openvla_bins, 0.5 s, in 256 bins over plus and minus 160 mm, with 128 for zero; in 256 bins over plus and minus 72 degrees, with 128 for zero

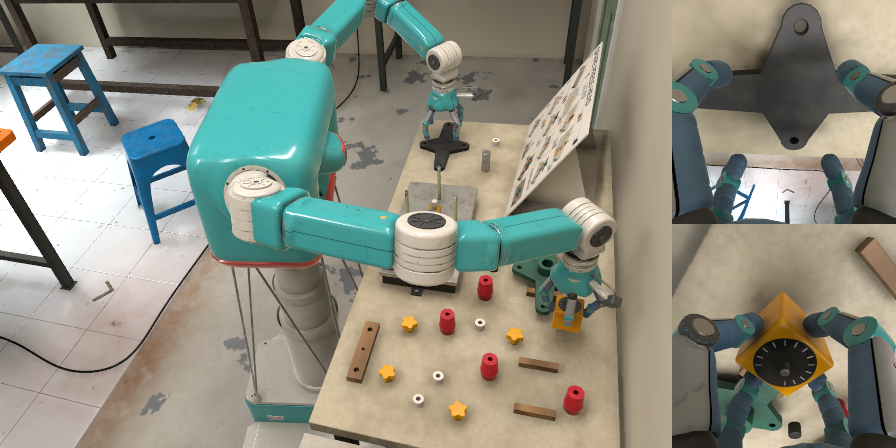R 440 160 1120, 12 75 65, -92 -15 35, 44, tips 0 -28 123, 27 0 123, 0 29 123, -26 0 123. L 299 -266 1657, 11 74 66, 51 53 -68, 95, tips 0 54 123, 54 0 123, 0 -54 123, -54 0 123. Base. Camera 983, -13 -74 -66

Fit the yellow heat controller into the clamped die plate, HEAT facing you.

47 76 131 128 124 124 60 128 128 128 128 128 128 128 128 128 128 128 128 128 128 128 128 128 128 193 128 128 128 128 128 128 128 128 128 128 128 128 128 128 128
